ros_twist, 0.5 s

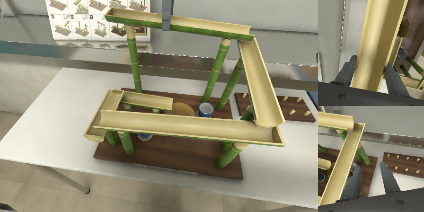R 415 -282 343, 66 30 -69, 42 -91 0, 34. L 550 46 330, 0 0 -100, -100 1 0, 51. Base. Head 8 52. Camera 115 10 512, 62 8 -78, 14 -99 0

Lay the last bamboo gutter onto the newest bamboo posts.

right_twist: {linear: {x: 0.000, y: 0.000, z: 0.000}, angular: {x: 0.00, y: 0.00, z: 0.00}}
right_gripper: {position: 0.034}
left_twist: {linear: {x: 0.000, y: 0.000, z: -0.001}, angular: {x: 0.00, y: 0.00, z: 0.00}}
left_gripper: {position: 0.064}
cmd_vel: {linear: {x: 0.000, y: 0.000}, angular: {z: 0.000}}
head: {pan: 0.00, tilt: 0.00}
